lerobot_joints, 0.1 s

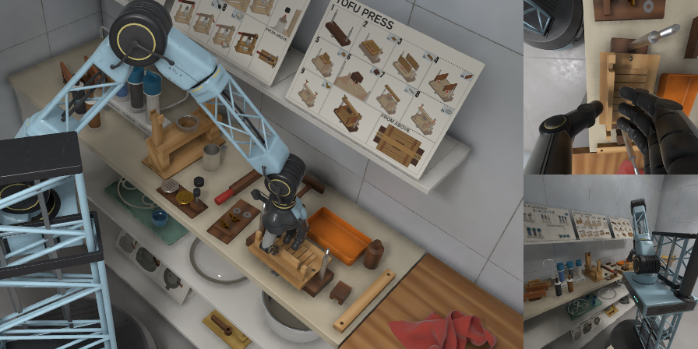R joints 93 33 -21 107 24 40 -69, -140 -628 128, 4 -9 -99, 50 -86 10, 24, tips 0 -25 176, 30 22 178, 0 22 178, -30 23 178. Torso joints 479. Camera -1097 -153 1422, 66 -27 -70, -30 -95 9
{"j1.pos": 93.2, "j2.pos": 33.5, "j3.pos": -20.8, "j4.pos": 106.6, "j5.pos": 24.4, "j6.pos": 40.0, "j7.pos": -69.0, "grip.pos": 16, "thumb_x.pos": 0.0, "thumb_y.pos": -24.9, "thumb_z.pos": 175.7, "index_x.pos": 30.3, "index_y.pos": 22.1, "index_z.pos": 177.7, "middle_x.pos": 0.0, "middle_y.pos": 22.4, "middle_z.pos": 178.0, "ring_x.pos": -30.3, "ring_y.pos": 22.5, "ring_z.pos": 177.7, "t1.pos": 479.3}

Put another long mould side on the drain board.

{"j1.pos": 90.8, "j2.pos": 29.4, "j3.pos": -21.7, "j4.pos": 110.2, "j5.pos": 23.5, "j6.pos": 39.8, "j7.pos": -66.8, "grip.pos": 14, "thumb_x.pos": 0.0, "thumb_y.pos": -23.9, "thumb_z.pos": 175.7, "index_x.pos": 30.3, "index_y.pos": 22.1, "index_z.pos": 178.7, "middle_x.pos": 0.0, "middle_y.pos": 21.4, "middle_z.pos": 178.0, "ring_x.pos": -30.3, "ring_y.pos": 22.5, "ring_z.pos": 178.7, "t1.pos": 479.3}
